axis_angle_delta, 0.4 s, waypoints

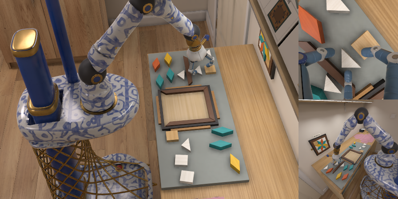R 527 242 849, 18 20 -96, 32 -94 -14, 60, tips 0 -38 140, 33 19 139, -33 19 139. Base. Camera 283 -1316 2230, 0 70 -71, 100 -6 -7

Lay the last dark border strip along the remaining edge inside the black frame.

position: 0.1 0.1 -0.7; gripper: 6.0; thumb: 0.0 0.0 0.0; index: 0.0 0.0 0.0; middle: 0.0 0.1 0.0
